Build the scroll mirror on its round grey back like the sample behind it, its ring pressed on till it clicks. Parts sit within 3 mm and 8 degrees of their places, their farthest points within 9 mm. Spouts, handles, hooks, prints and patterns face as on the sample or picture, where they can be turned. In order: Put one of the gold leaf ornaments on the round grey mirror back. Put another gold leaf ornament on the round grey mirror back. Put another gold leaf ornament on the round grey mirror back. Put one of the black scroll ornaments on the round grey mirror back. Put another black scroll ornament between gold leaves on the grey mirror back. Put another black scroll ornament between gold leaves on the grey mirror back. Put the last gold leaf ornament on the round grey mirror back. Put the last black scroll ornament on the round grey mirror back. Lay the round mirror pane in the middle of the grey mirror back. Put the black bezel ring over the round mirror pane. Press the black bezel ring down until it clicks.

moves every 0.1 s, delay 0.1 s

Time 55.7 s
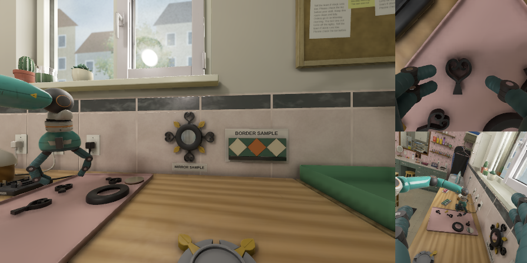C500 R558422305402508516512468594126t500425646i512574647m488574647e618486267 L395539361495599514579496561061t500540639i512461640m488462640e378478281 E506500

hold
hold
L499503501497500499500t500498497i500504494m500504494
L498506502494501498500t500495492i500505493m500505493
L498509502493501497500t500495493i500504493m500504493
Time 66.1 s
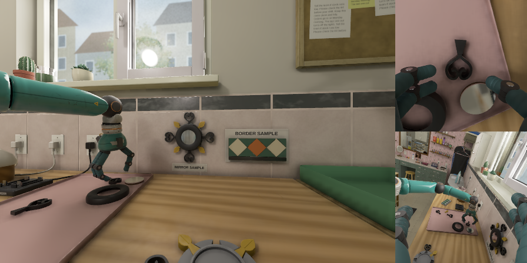C500 R558422305402508516512468594126t500425646i512574647m488574647e618486267 L426539376498599515546488588062t500540638i512461640m488461640e398482298 E506500

L498507502492501499500t500495493i500505493m500505493
L498510502491501499500t500495494i500505493m500505493
L498513501491500499500i500503496m500503496
L499512501t500498498
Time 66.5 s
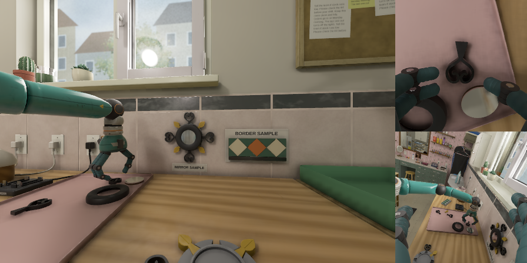C500 R558422305402508516512468594126t500425646i512574647m488574647e618486267 L426543376499600504547497588051t500535632i512467633m488467632e407484302 E506500

L500509500t500499498i500501499
L499507500t500499500
L499505500t500500503i500502499m500502499
L500503500t500501501i500500499m500500499
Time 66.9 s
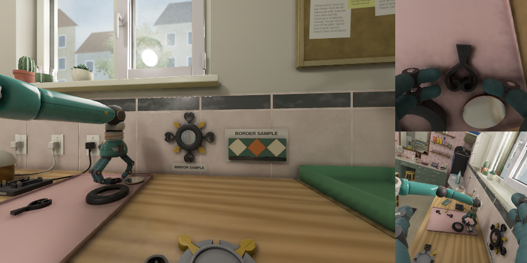C500 R558422305402508516512468594126t500425646i512574647m488574647e618486267 L425547376500600501547499588048t500534632i512469631m488469631e408485302 E506500

Lt500499498i500500499m500501499
Lt500499498i500499500m500499500
L500500500499500500500t500499498
hold
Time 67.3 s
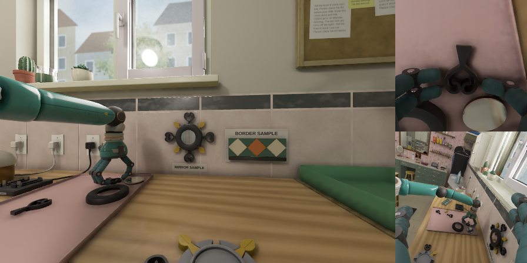C500 R558422305402508516512468594126t500425646i512574647m488574647e618486267 L425547376499600501547499588047t500533630i512469630m488469630e409486303 E506500

hold
L500499501t500497500i500504500m500504500
Lt500496500i500505500m500505500
Li500505500
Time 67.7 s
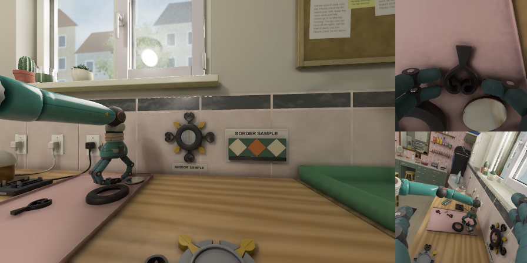C500 R558422305402508516512468594126t500425646i512574647m488574647e618486267 L425547376499600501547500588044t500531630i512470630m488470630e409485303 E506500

Lt500494500i500505500m500505500
Li500505500m500505500
Li500505500m500505500
Lt500501499i500501500m500501500
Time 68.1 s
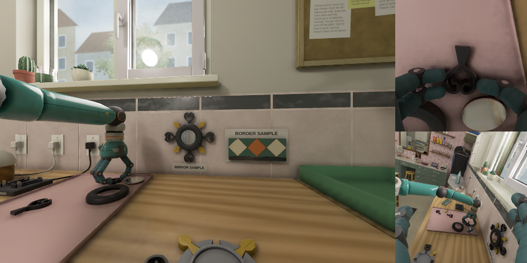C500 R558422305402508516512468594126t500425646i512574647m488574647e618486267 L425547376499600501547500588035t500527630i512476631m488475631e409485303 E506500

Lt500499498i500501499m500501499
Lt500496497i500503498m500503498
Lt500495498
Lt500494499i500504499m500504499
L500499500t500495499
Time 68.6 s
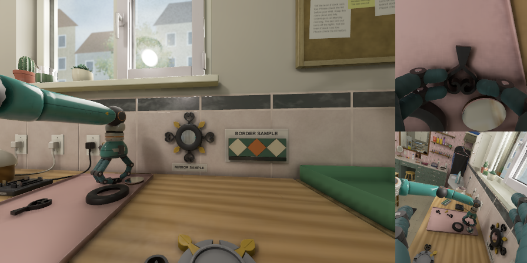C500 R558422305401508516512468594126t500425646i512574647m488574647e618486267 L425547376499600501547500588034t500527629i512476630m488476630e409485303 E506500

L500493500
L502486498i500505499m500505499
L509479492502499501500
L517475485504498501500
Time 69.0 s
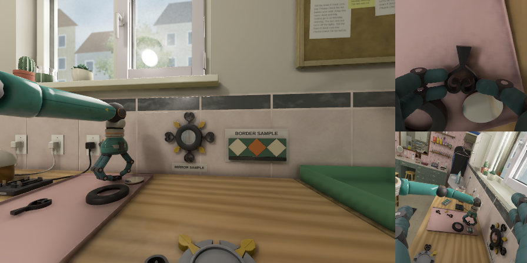C500 R558422305401507516512468594126t500425646i512574647m488574647e618486267 L428540374499600503546498589033t500527629i512477631m488476631e406483302 E506500

L525479478507497500500
L531486473510497499500
L536491468512497498500
L541493464513496497500
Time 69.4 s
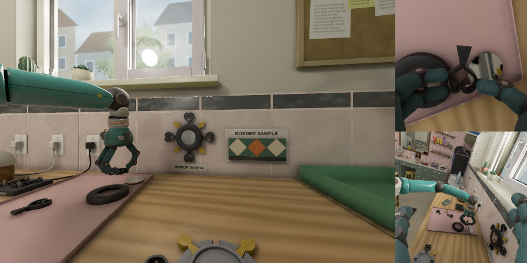C500 R558422305401507515512468594126t500425646i512574647m488574647e618486267 L440535364499599517542485590033t500527629i512477631m488476631e394480295 E506500

L544495462513496496500
L545497461511496495500
L546498461507495494500e501501501
L545499462502495493500
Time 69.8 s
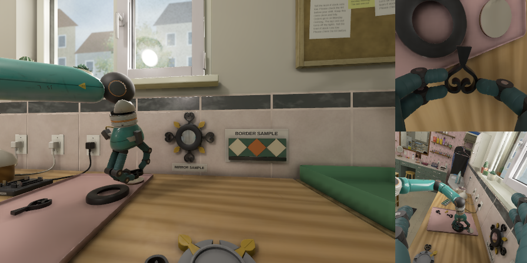C500 R558422305401507515512468594126t500425646i512574647m488574647e618486267 L460533347504594533534467588033t500527629i512477631m488476631e391481293 E506500

L545500462498496494500
L545500462497496494500
L546500462497495494500
L545500463496495494500
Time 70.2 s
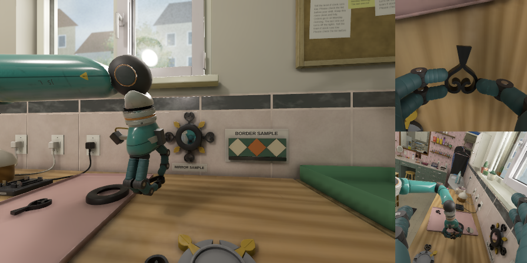C500 R558422305401508516512468594126t500425646i512574647m488574647e618486267 L482533328512594531524467591033t500527629i512477631m488476631e400484299 E506500

L545501463494495495500
L546502462491496497500e542506517
L545503463488496501500
L546503464486495504500
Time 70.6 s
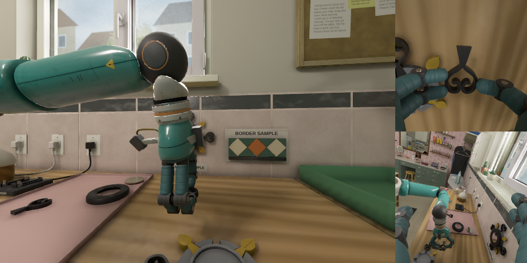C500 R558422305402508516512468594126t500425646i512574647m488574647e618486267 L500533313512597521517478596033t500527629i512477631m488476631e418487306 E506500

L545504465486495505500
L541506467488496506500
L537508470491497506500
L530511475494498504500
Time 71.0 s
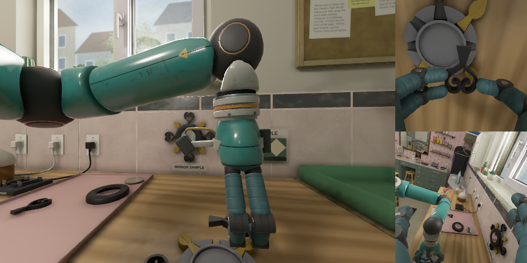C500 R558422305402508516512468594126t500425646i512574647m488574647e618486267 L519537297501600503512497599033t500527629i512477631m488476631e443489308 E506500

L521514482497498503500
L513515490
L506512496
L502507499499500500500
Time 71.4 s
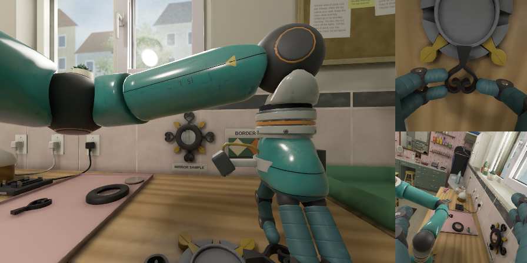C500 R558422305402508516512468594126t500425646i512574647m488574647e618486267 L524542293499600501510499599033t500527629i512477631m488476631e452492307 E506500

L500502500
hold
hold
L500501501501500499500
L502502502502499499500
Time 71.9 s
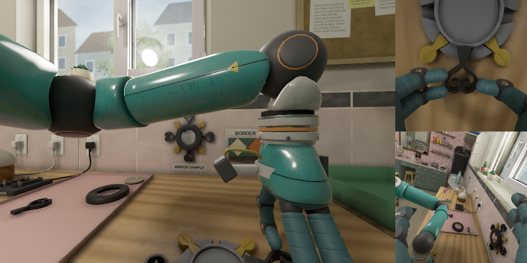C500 R558422305402508516512468594126t500425646i512574647m488574647e618486267 L524542293499600501510499599033t500527629i512477631m488476631e451493307 E506500

L503503502502499499500
L503504502502499500500
L502505501
L501504500501500500500
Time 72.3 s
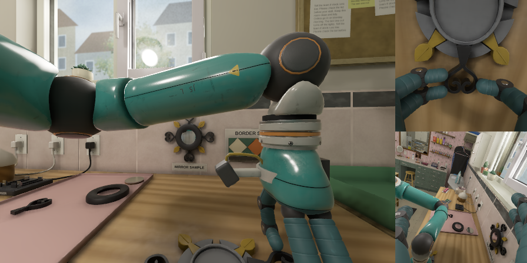C500 R558422305402508516512468594126t500425646i512574647m488574647e618486267 L525544293500600504509496600033t500527629i512477631m488476631e452493306 E506500

L500505500
L500506500
L500506500
L500505500
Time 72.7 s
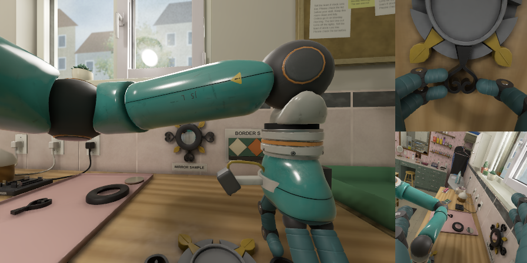C500 R558422305402508516512468594126t500425646i512574647m488574647e618486267 L525546294500600504509496600033t500527629i512477631m488476631e452494306 E506500

L500504500
hold
hold
Lt500496499i500504498m500504498
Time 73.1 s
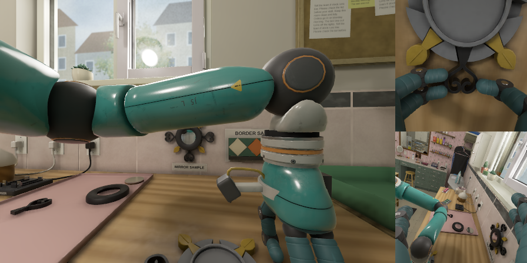C500 R558422305402508516512468594126t500425646i512574647m488574647e618486267 L525548294500600504509496600033t500527629i512477631m488476631e452495306 E506500

L500499500t500499499i500501499m500501499
Lt500501500i500499500m500499500
Lt500502499i500497500m500498500
Lt500503500i500496500m500496500
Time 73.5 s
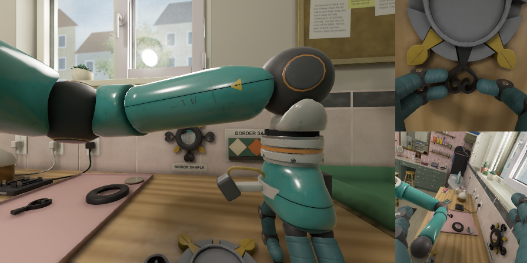C500 R558422305402508516512468594126t500425646i512574647m488574647e618486267 L525547293500600504509496600034t500527629i512476630m488476630e452495306 E506500

L500499500t500507502i500490503m500491503
L500493500t500509507i500487509m500487509
L498486501501501499500t500509509
L489480504503506498500i500494505
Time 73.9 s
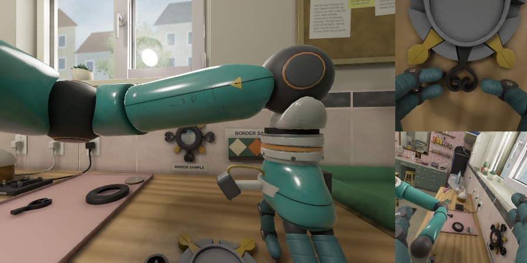C500 R558422305401508516512468594126t500425646i512574647m488574647e618486267 L525545294500600504509496599054t500536634i512465637m488465636e452493307 E506500

L479477508506512496500
L468480513511517493500
L459487516514521492500
L455492517513524495500
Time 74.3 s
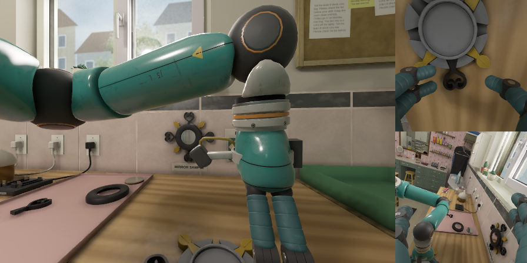C500 R558422305401507516512468594126t500425646i512574647m488574647e618486267 L515537298510598516528482594061t500539639i512461639m488461639e433488308 E506500

L456494517512525500500
L457496518510526505500
L459497518508526509500
L459497518507526511500
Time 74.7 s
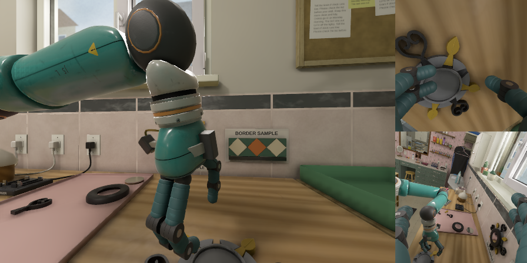C500 R558422305401507516512468594126t500425646i512574647m488574647e618486267 L496534306517595526562469573061t500539639i512461639m488461639e410483303 E506500

L458497518506526512500e462481483
L457498518504526513500e466481482
L457498518504526513500e468483480
L458499518503524513500
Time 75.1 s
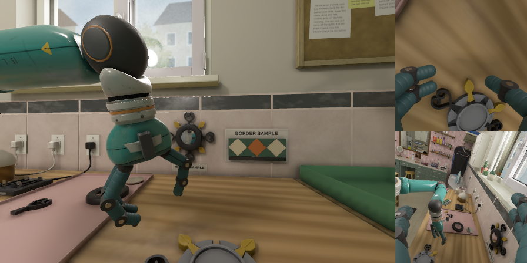C500 R558422305402507516512468594126t500425646i512574647m488574647e618486267 L477533314510596527589479540061t500539639i512461639m488461639e394476295 E506500

L459498518503522512500
L464499515502518509500
L469499513502514506500
L476499510503509504500
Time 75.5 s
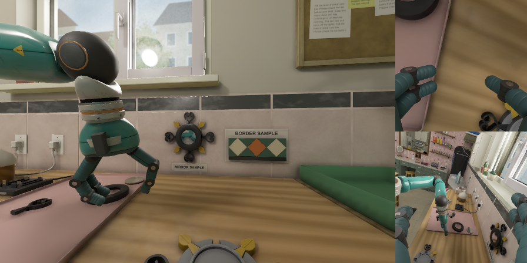C500 R558422305402507516512468594126t500425646i512574647m488574647e618486267 L460532321505596529599492510061t500539639i512461639m488461639e383472286 E506500

L483499507503506503500
L491500504
L498500501500501500500
L500500500
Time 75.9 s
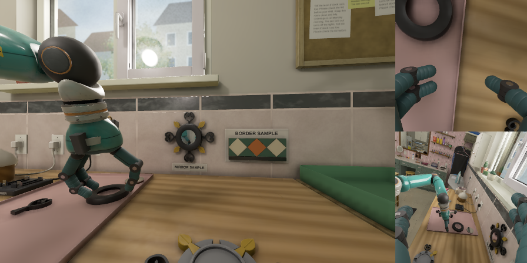C500 R558422305402508516512468594126t500425646i512574647m488574647e618486267 L453532324504595531600495502061t500539639i512461639m488461639e380471283 E506500

hold
hold
B500503500
B500508499
B500514498
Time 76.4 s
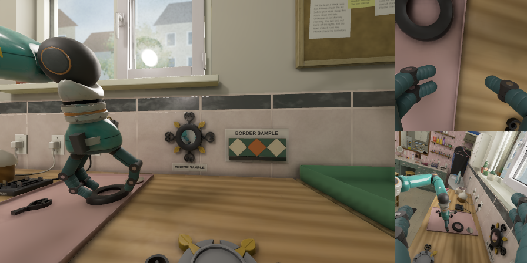C500 R558422305401507516512468594126t500425646i512574647m488574647e617486267 L453532324504595531600495502061t500539639i512461639m488461639e379471283 E506500

B499520497
B499525496
B499529495
B500532495
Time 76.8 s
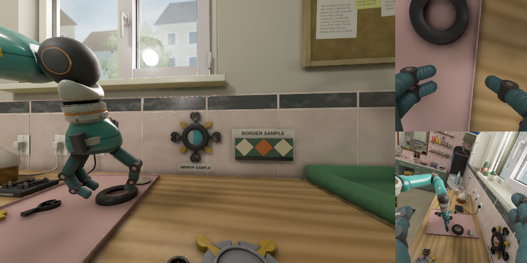C500 R558422305401507516512468594126t500425646i512574647m488574647e618486267 L453532324504595531600495502061t500539639i512461639m488461639e380471283 E506500

B500534495
B499535495
B499534495
B499533495
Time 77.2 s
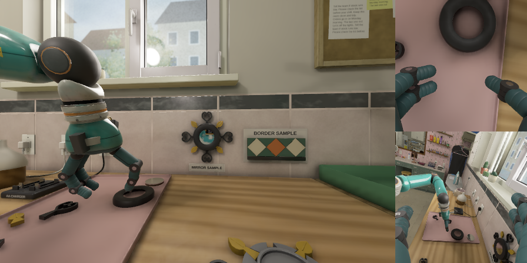C500 R558422305402508516512468594126t500425646i512574647m488574647e618486267 L453532324504595531600495502061t500539639i512461639m488461639e380471283 E506500

B499532495
B500529495
B500525496
B499521497
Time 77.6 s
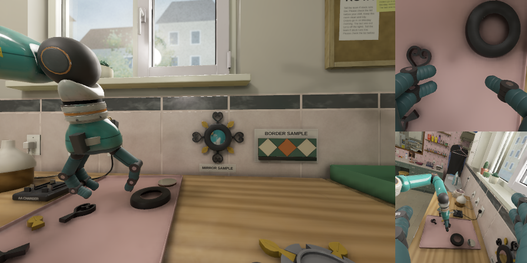C500 R558422305402508516512468594126t500425646i512574647m488574647e618486267 L453532324504595531600495502061t500539639i512461639m488461639e380471283 E506500

B499516498
B500510498
hold
hold
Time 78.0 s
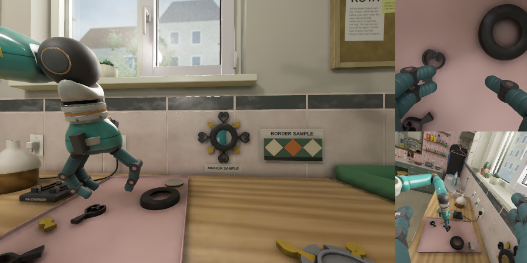C500 R558422305402508516512468594126t500425646i512574647m488574647e618486267 L453532324504595531600495502061t500539639i512461639m488461639e380471283 E506500

hold
hold
hold
hold
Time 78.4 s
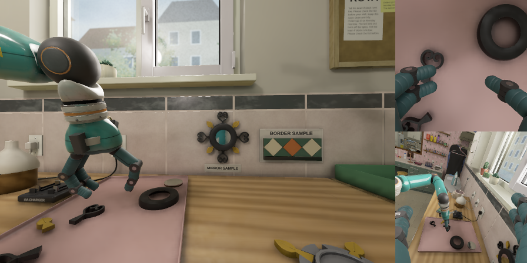C500 R558422305402508516512468594126t500425646i512574647m488574647e618486267 L453532324504595531600495502061t500539639i512461639m488461639e380471283 E506500

hold
hold
L500493500t500497495i500508491m500508491
L499486500500498499500t500495492i500510491m500510491
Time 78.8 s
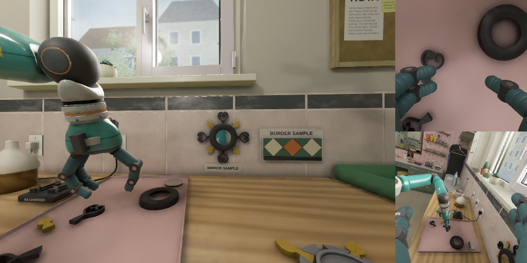C500 R558422305402508516512468594126t500425646i512574647m488574647e618486267 L453530324504595531600495503054t500537636i512466635m488467635e380470283 E506500

L497484500500490497500i500504493m500504493
L495485499499482495500i500503498m500503498
L492487499499476494500t500499499
L488490498499472492500t500499499
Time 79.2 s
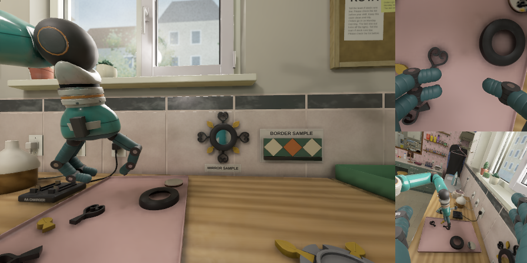C500 R558422305401507516512468594126t500425646i512574647m488574647e618486267 L451524324503595531596488527047t500534631i512470631m488470631e379467281 E506500

L486493498499472492500t500497499
L486495498499474492500t500496499
L488496498499477494500t500500501i500501500m500501500
L489497498499481495500t500497499i500503499m500503499
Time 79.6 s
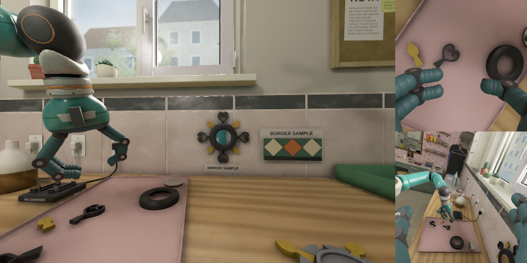C500 R558422305401508516512468594126t500425646i512574647m488574647e618486267 L445522323501595531576479562043t500531630i512471631m488471631e375466276 E506500

L491498499500486496500t500498500i500500499m500501500
L492498499500490497500i500499500m500499500
L495499499500495499500
hold
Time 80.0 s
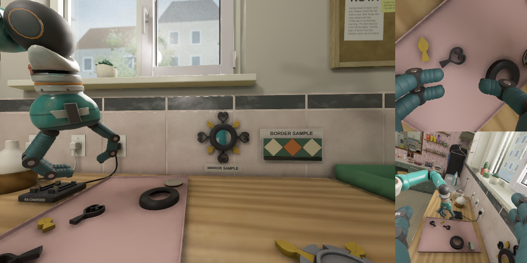C500 R558422305401508516512468594126t500425646i512574647m488574647e618486267 L442521322501595531564476573041t500529630i512471631m488472630e373465273 E506500

hold
L500500501500500500500
hold
B500505505
B499513513
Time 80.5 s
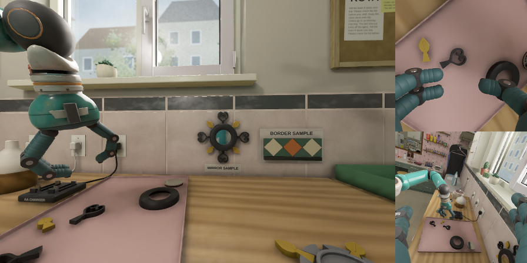C500 R558422305401507516512468594126t500425646i512574647m488574647e617486267 L442521323500595531564476573041t500529630i512471631m488472630e372465273 E506500

B498519518
B499519518
B499514513
hold
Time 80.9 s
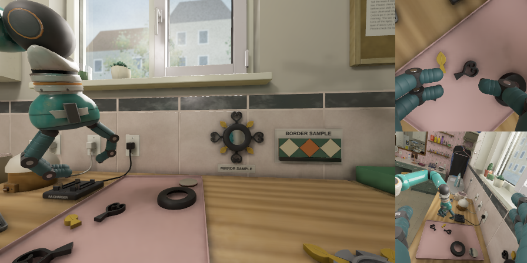C500 R558422305402508516512468594126t500425646i512574647m488574647e618486267 L442521323501595531564476573041t500529630i512471631m488471630e373465273 E506500

hold
L503499499
hold
hold
